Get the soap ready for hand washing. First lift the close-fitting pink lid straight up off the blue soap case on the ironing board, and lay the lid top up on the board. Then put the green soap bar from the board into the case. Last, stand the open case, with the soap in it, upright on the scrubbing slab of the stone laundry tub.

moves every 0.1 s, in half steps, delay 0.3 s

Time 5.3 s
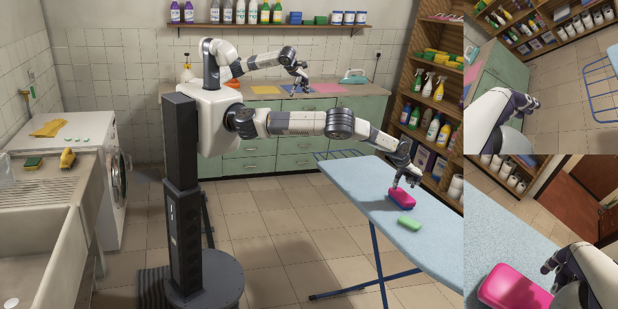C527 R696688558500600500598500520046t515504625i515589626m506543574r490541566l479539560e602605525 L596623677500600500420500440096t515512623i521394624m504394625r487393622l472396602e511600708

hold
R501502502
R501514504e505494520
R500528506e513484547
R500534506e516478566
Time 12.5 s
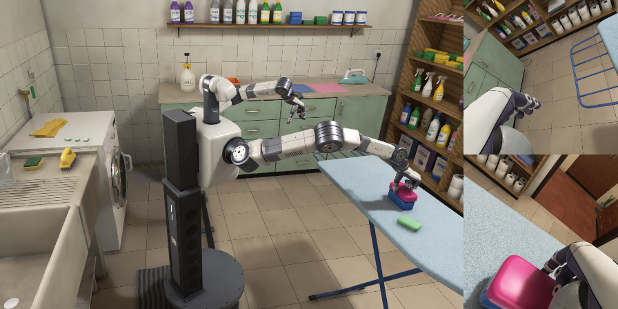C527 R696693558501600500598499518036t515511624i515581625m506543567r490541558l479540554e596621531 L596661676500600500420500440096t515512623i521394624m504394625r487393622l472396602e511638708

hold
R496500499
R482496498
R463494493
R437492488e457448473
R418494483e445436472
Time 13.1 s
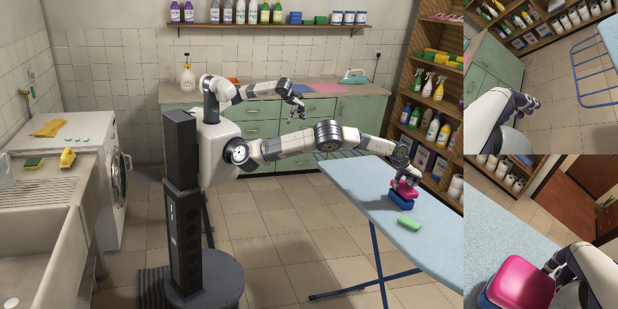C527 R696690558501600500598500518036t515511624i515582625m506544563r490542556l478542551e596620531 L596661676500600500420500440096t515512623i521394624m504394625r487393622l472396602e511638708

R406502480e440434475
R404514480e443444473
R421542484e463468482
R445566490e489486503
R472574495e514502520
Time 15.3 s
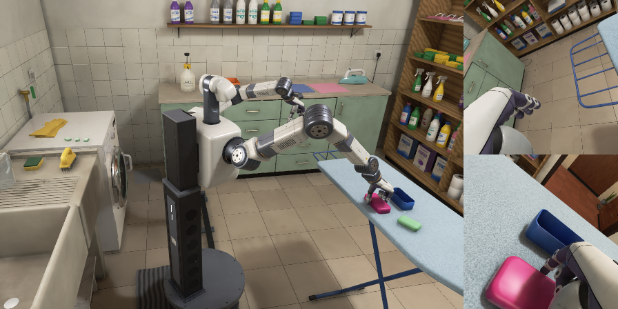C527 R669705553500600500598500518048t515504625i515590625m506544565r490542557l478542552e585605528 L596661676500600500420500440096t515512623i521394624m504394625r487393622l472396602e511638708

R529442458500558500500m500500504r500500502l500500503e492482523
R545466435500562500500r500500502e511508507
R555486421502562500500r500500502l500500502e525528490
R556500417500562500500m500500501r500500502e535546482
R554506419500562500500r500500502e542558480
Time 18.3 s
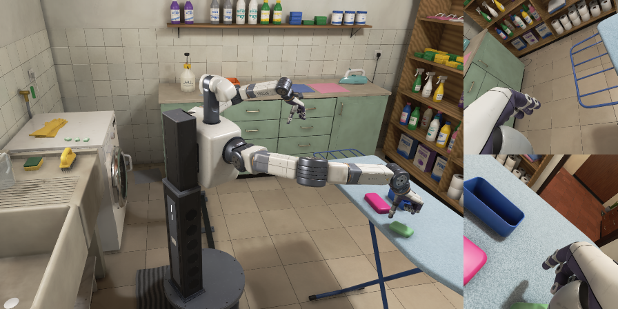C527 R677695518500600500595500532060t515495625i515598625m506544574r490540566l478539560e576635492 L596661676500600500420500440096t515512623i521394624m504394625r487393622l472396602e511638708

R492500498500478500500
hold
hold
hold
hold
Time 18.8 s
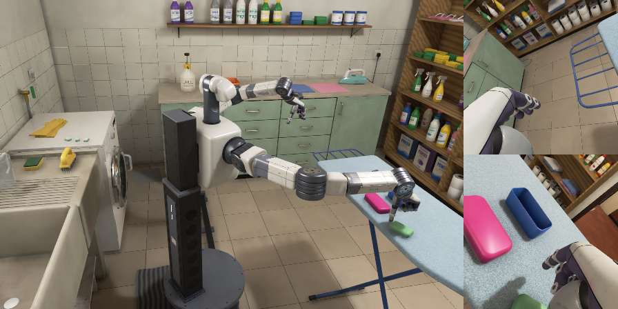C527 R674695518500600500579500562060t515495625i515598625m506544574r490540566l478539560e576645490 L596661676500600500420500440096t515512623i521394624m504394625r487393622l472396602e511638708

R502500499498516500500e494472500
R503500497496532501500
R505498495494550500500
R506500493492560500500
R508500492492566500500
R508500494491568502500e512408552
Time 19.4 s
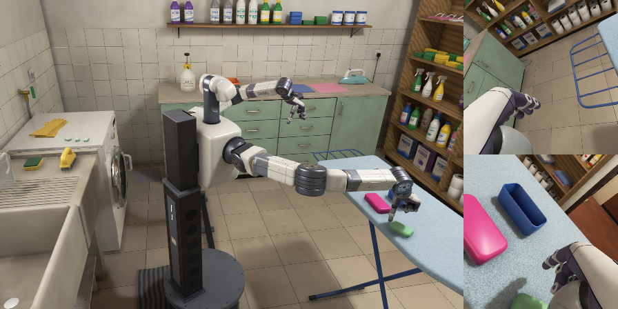C527 R674695517500600498586501551060t515495625i515598625m506544574r490540566l478539560e575642490 L596661676500600500420500440096t515512623i521394624m504394625r487393622l472396602e511638708

R510498494492568500500e522408569
R509498496492568500500e530414584
R507500496492566500500e534434587
R510500494492568500500
R510502492492568500500
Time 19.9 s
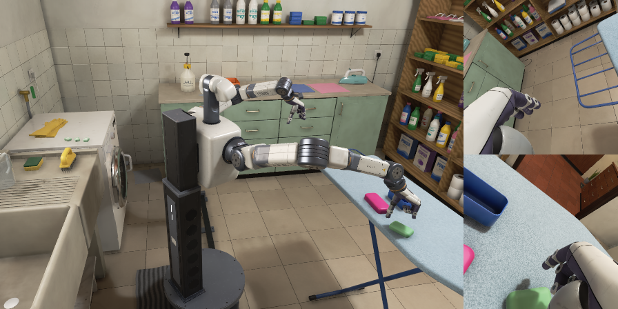C527 R676695515496600492600504499060t515495625i515598625m506544574r490540566l478539560e576622499 L596661676500600500420500440096t515512623i521394624m504394625r487393622l472396602e511638708

R510502492492568500500e544484587
R508504494492568500500e545496584
R508508494492566500500e546512578
R508524492494552500500e543528558
R509542490496536501500
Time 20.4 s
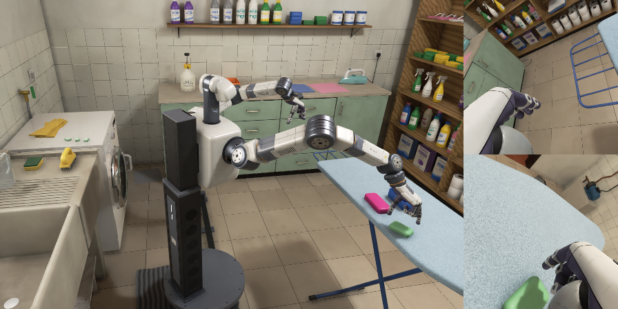C527 R677696514490599489584502446060t515495625i515598625m506544574r490540566l478539560e585612519 L596661676500600500420500440096t515512623i521394624m504394625r487393622l472396602e511638708

R506552491498518500500
R503548495
R500530498
hold
hold
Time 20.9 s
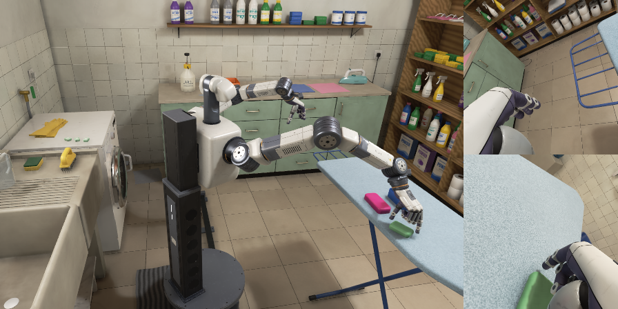C527 R679704512486598489562500421060t515495625i515598625m506544574r490540566l478539560e595618532 L596661676500600500420500440096t515512623i521394624m504394625r487393622l472396602e511638708

R500500500
hold
Rt500504500i500495500
hold
Rt500504500i500496500
Rt500503500i500496500
Rt500504500i500495500
hold
Rt500502500i500498500
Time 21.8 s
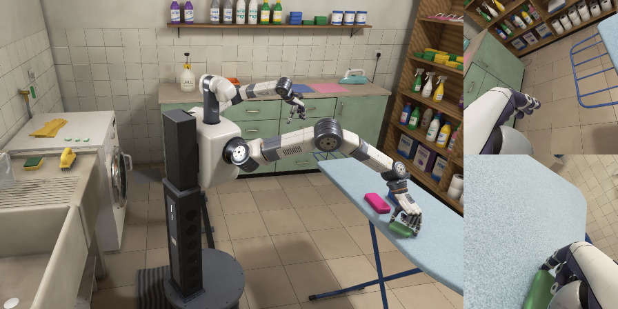C527 R679706512487598489562499421054t515499625i515593625m506544574r490540566l478539560e596619532 L596661676500600500420500440096t515512623i521394624m504394625r487393622l472396602e511638708

Rm500500498r500501498l501500498
Rt500504500i501496500m500500497
Rm500500497r500500497l501500498
R500492500m500500497r500500498l500501498
R500476500
R501458504
R502444509500502498500
R506428518504508493500
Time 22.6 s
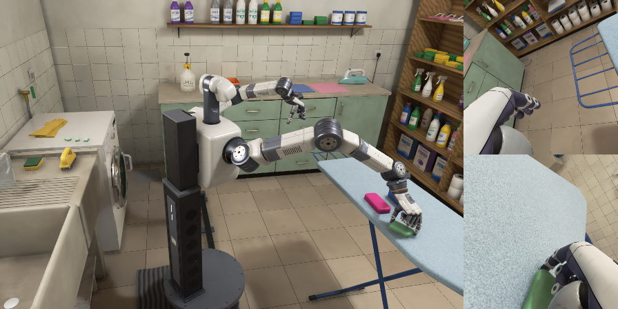C527 R679706512487598489562499421051t515501624i516590625m506544571r490540563l479539557e596619532 L596661676500600500420500440096t515512623i521394624m504394625r487393622l472396602e511638708

R507414529508516484500e480468491
R513414547512522478500e480476489
R520426567513526474500e490488498
R527452583513526474500e508504510
R533474599513528474500e518514525
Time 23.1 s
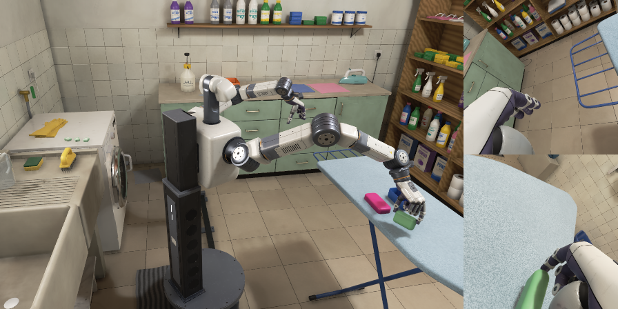C527 R680692515491599492558498419051t515501624i516590625m506544570r490541563l479540556e592614531 L596661676500600500420500440096t515512623i521394624m504394625r487393622l472396602e511638708

R534492603513528474500e526522535
R536500604513526474500e528526544
R533504599513524474500e527526548
R530508594512522476500e527530548
R526510579509520480500e522530543
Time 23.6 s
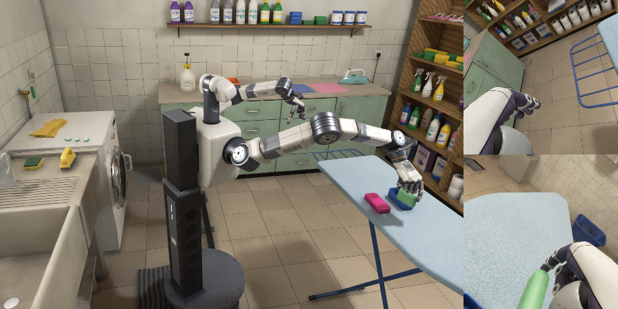C527 R688681535512599502538497407051t515501624i516590625m506544570r490541562l479540556e594614535 L596661676500600500420500440096t515512623i521394624m504394625r487393622l472396602e511638708

R519508563508516484500
R513506538505510489500
R505502520
hold
hold
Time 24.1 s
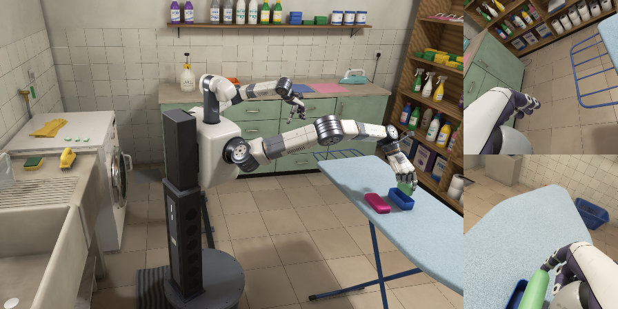C527 R695682556531595506520499402051t515501624i516590625m506544570r490541562l479540556e600621546 L596661677500600500420500440096t515512623i521394624m504394625r487393622l472396602e511638708

Rt501504501i499497501r500500499
hold
hold
R497514497
R493532496498498500500
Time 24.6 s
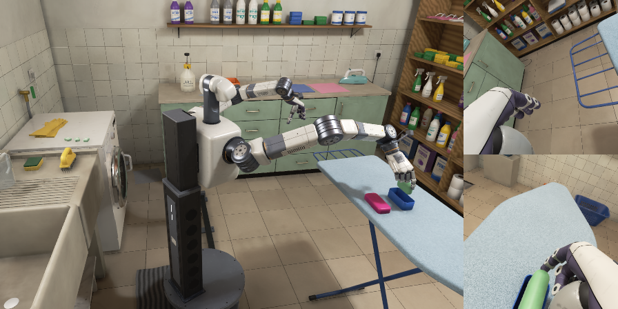C527 R696683559533594506518500402051t515501624i515591625m506544570r490541562l479540556e601621548 L596661676500600500420500440096t515512623i521394624m504394625r487393622l472396602e511638708

R493548496
R496552499
R500548500
R500544500
R500532500
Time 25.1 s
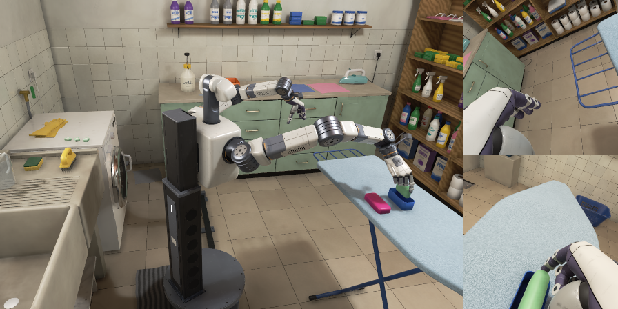C527 R695688558533594506519499402051t516501625i514591626m506544570r490541562l479540556e601622547 L596661676500600500420500440096t515512623i521394624m504394625r487393622l472396602e511638708

R500524500
R500512500
hold
hold
Rt499503500
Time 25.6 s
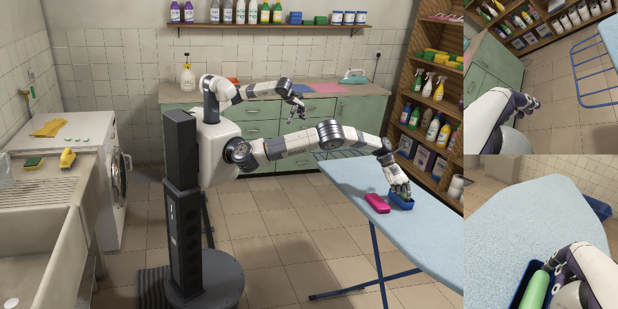C527 R695697558533594506519499402051t516501625i514591626m506544570r490541562l479540556e603626547 L596661676500600500420500440096t515512623i521394624m504394625r487393622l472396602e511638708

R500498500t500501500i500499500
R500496500t500499500i500501500
R500492500t500498500i500502500
R500474500
R500456500500498500500
R500458500495480503500i500501500m500500502r500500502l500500501
R502474500492458506500i501502500m500500503l500500502
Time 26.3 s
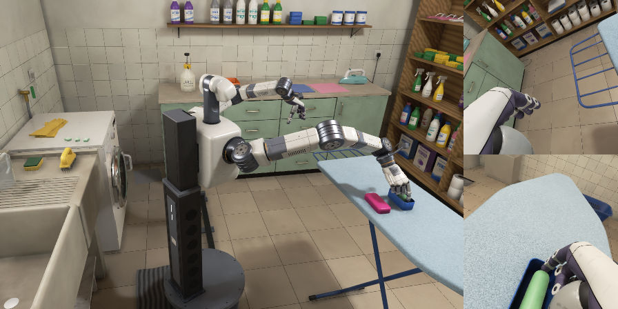C527 R695697558533594506519499402053t516500625i514592626m506544570r490541562l479540556e603626547 L596661676500600500420500440096t515512623i521394624m504394625r487393622l472396602e511638708

R502488499488444507500m500500504l500499502
R505492497488438507500r500500502l500500502
R502494499487436509500l500500501
R502492500487434509500r500500502l500500501
R502492500487434509500t500499500
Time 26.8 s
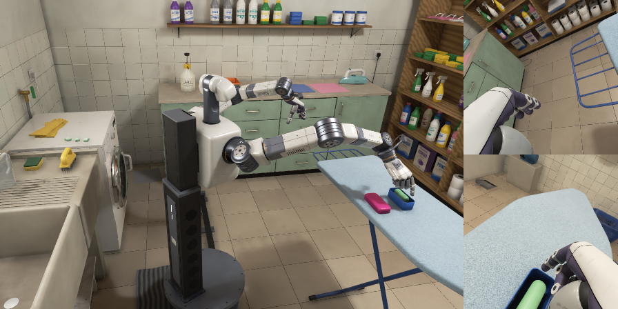C527 R695690558529595508540496409055t515499625i515595626m506544573r490541564l479540558e600622541 L596661677500600500420500440096t515512623i521394624m504394625r487393622l472396602e511638708

R504492501487434509500
R504494501487436509500
R504494501485436509500
R504492501487436509500
R504492501487436509500
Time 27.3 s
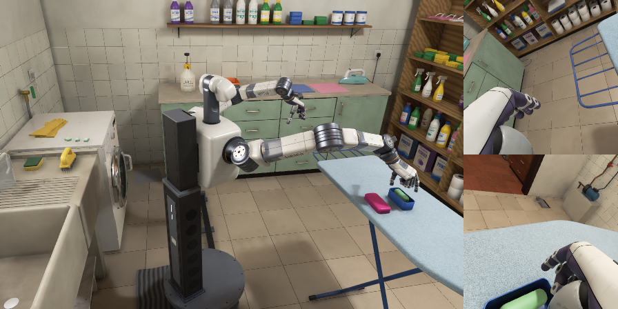C527 R696688558516598510582493443056t515498625i515595626m506544574r490541566l478539559e596622529 L596661676500600500420500440096t515512623i521394624m504394625r487393622l472396602e511638708

R502494500488438507500
R502494500488442507500
R502496500490454506500
R502496500493466504500
hold
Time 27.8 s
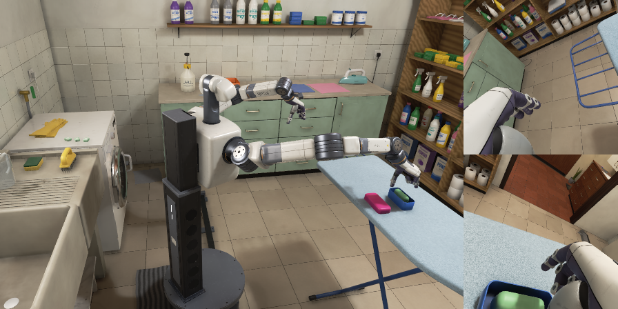C527 R696687559504600505600496493056t515498625i515595626m506544574r490541566l478539559e596627521 L596661676500600500420500440096t515512623i521394624m504394625r487393622l472396602e511638708

R500500500500492502500
R498500500500498500500
hold
R500500500
R500512500t500511500i500490500
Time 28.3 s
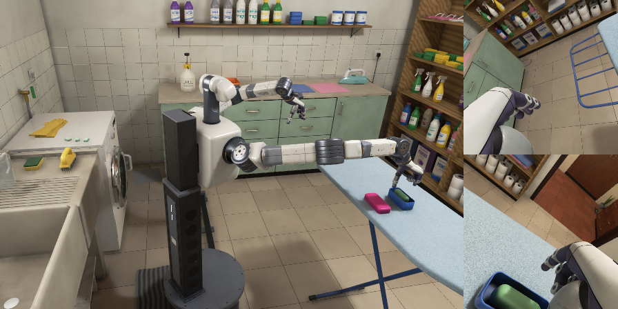C527 R696686558500600500598500518056t515498625i515595626m506544574r490541566l478539559e597631521 L596661676500600500420500440096t515512623i521394624m504394625r487393622l472396602e511638708

R500530500t500503500i500497500m500500499r500500499
R500550500t500502500i500498500m500500501r499500500
R500564498t500503500i500497500
R500564498500498500500t500503500i500497500m500500501r500500501
R500552498t500503500i500497500
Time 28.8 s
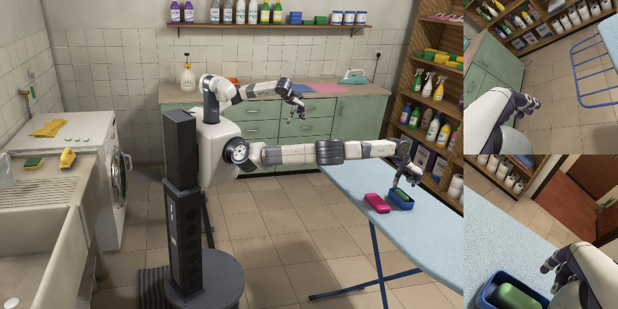C527 R696688558500600500598500518047t515504625i515589626m506544574r490541566l478539559e597632520 L596661676500600500420500440096t515512623i521394624m504394625r487393622l472396602e511638708

R500534500t500503500i500497500
R500516500500500500500t500501500i500499500m500500499
Rt500502500i500498500m500500498r500500498l501500499
Rt499500500i499500500m500500499r500500499l501500500
Rt500502500i500498500m500500499r500500498l500500499
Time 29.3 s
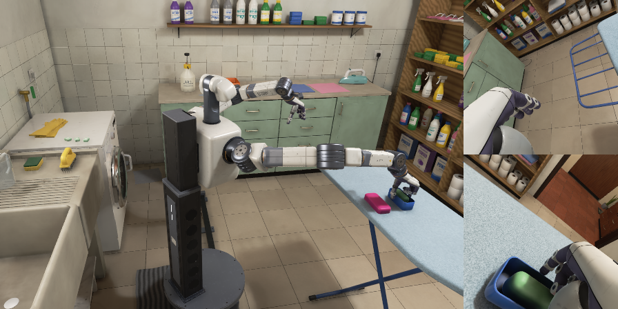C527 R696701558500600500598500519044t515506625i515586626m506544575r490540566l478539559e598636520 L596661676500600500420500440096t515512623i521394624m504394625r487393622l472396602e511638708

Rt500501500i500499500m500500501r500500501l500500501
Rt500503500i500497500
Rt500503500i500496500
hold
Rt500503500i500496500
Rt500503500i500495500
Rt500503500i500499500
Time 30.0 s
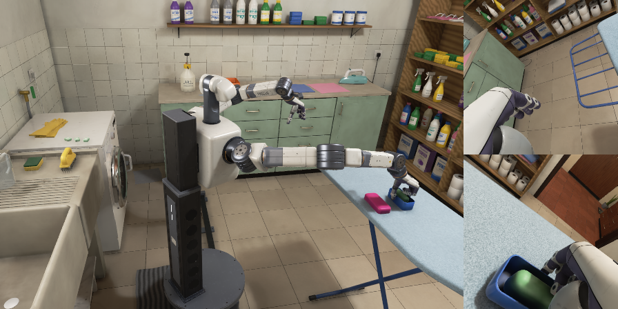C527 R696702558500600500598500519037t515510625i515582626m506544574r490540566l479539560e598636521 L596661676500600500420500440096t515512623i521394624m504394625r487393622l472396602e511638708

Rt500503500i500501500
Rt500501500i500497500
Rt501506499i501490499m500500499r500500498l500500499
Rt501512499i501485498m500500497r500500497l500500497
Rt501514498i502485497l501500497
R500496500t500516498i501484497m500500497r500500497
R500476500m500500497r500500497l501501498
R499450498m500500497l500500498
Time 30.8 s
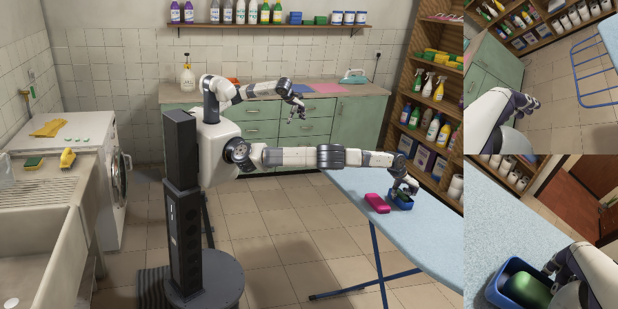C527 R696702558500600500598500519032t515513624i515577626m506544573r490540565l479539558e598636521 L596661676500600500420500440096t515512623i521394624m504394625r487393622l472396602e511638708

R499418489t501516498m500500497r500500497l500500498
R497398479m500500497l500500498
R497392464m500500497r500500497l500501498
R495398453
R496416450m500500497r499501498l500501498
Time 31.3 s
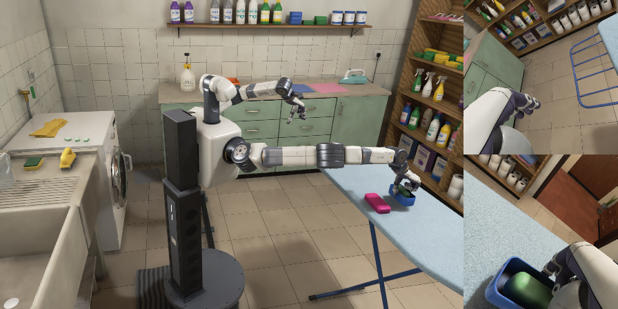C527 R696694557500600500598500519031t515513625i515576625m506544568r490540561l479540555e597634520 L596661676500600500420500440096t515512623i521394624m504394625r487393622l472396602e511638708

R496436458
R498464475
Rm500501499r500501499l500501499
R500498500
hold
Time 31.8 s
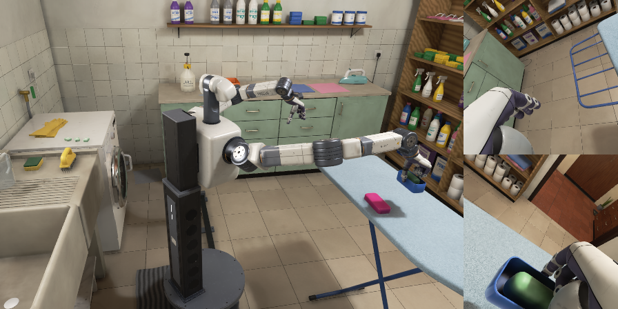C527 R695672547500600500598500519031t515513625i515576625m506544564r490541557l478541552e593629516 L596661676500600500420500440096t515512623i521394624m504394625r487393622l472396602e511638708

Rr500502499
B501500498
B501502495
B501504490
R498498500 B503506483
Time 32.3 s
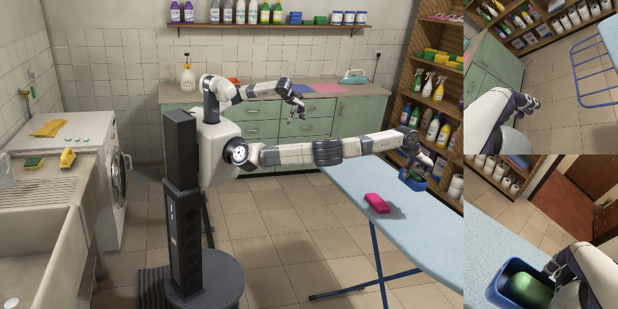C527 R695670546500600500598500519032t515513625i515576625m506545563r490542556l478542551e593628516 L596661676500600500420500440096t515512623i521394624m504394625r487393622l472396602e511638708

B505508477
B505511471
B505514466
B507517461
B508520455
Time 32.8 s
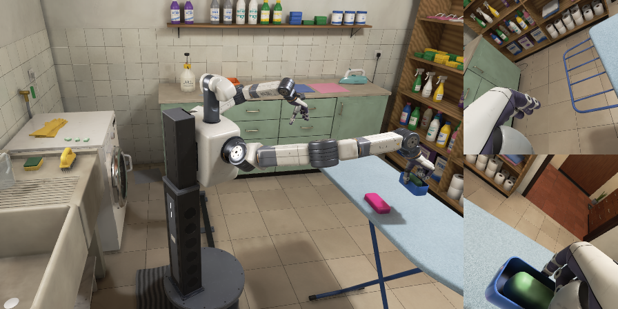C527 R692670537500600500599500514032t515513625i515576625m506545563r490543556l478542551e589628513 L600661673500600500417500444096t515512623i521394624m504394625r487393622l472396602e516638709

B508523451
B508526446
B508530441
B507534436
B506538432
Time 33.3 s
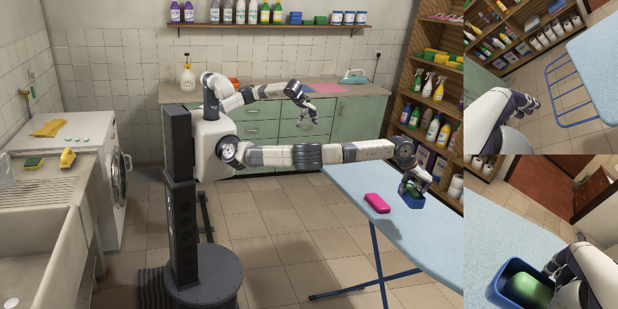C527 R678670514500600500600500498032t515513625i515576625m506545563r490543556l478542551e574629507 L609661663500600500409500458096t515512623i521394624m504394625r487393622l472396602e531638711

B505542429
R500498502500500502500 B504546425
B501549422
B498553419
B495555418
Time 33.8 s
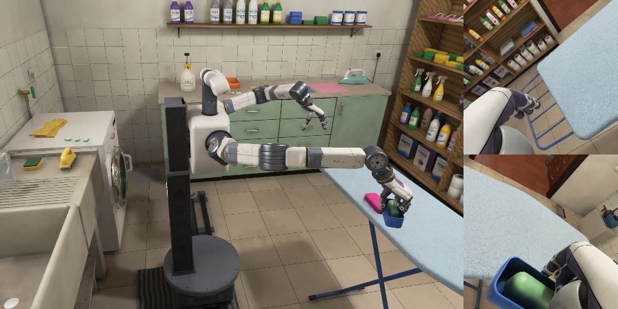C527 R646670487500600500597500474032t515513625i515576625m506545563r490543556l478542551e545629504 L615661648500600500402500481096t515512623i521394624m504394625r487393622l472396602e551638713

B491558416
B487559414
B483561411
B479560411
B475559411
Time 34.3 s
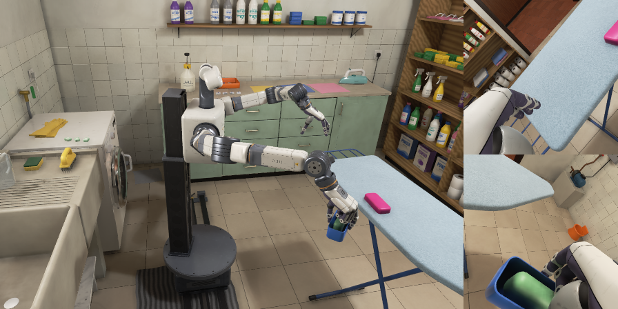C527 R593670469500600500585500447032t515513625i515576625m506545563r490543556l478542551e503628515 L610661632500600500401500511096t515512623i521394624m504394625r487393622l472396602e569638713

B471558410
B467556410
B464552412
B462549413
B460545414
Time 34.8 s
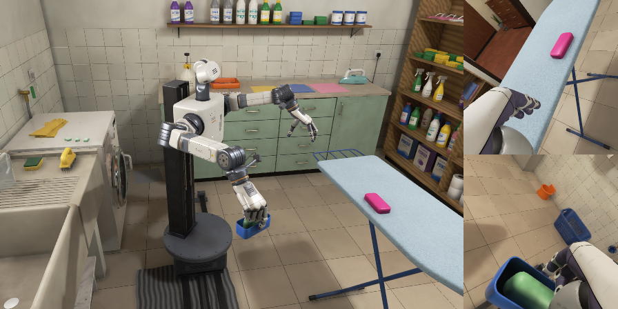C527 R521670470500600500563501422032t515513625i515576625m506545563r490543556l478542551e452628543 L589661619500600500409500542096t515512623i521394624m504394625r487393622l472396602e577638709

Rt500516498 B459540416
B458536418
B458532420
B460527424
B462523427
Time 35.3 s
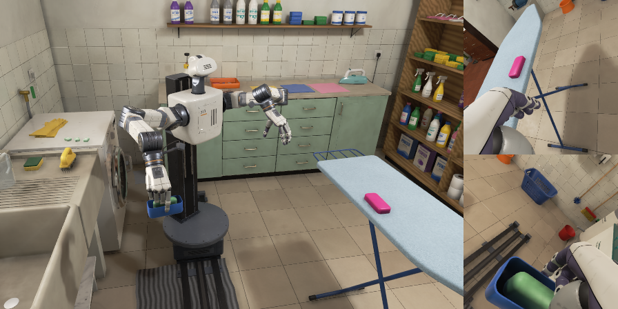C527 R445670492500600500536500407032t515513625i515576625m506545563r490543556l478542551e403628583 L556661612500600500427500568096t515512623i521394624m504394625r487393622l472396602e574638702

B463519430
B465516434
B468513439
B471510442
B474507447
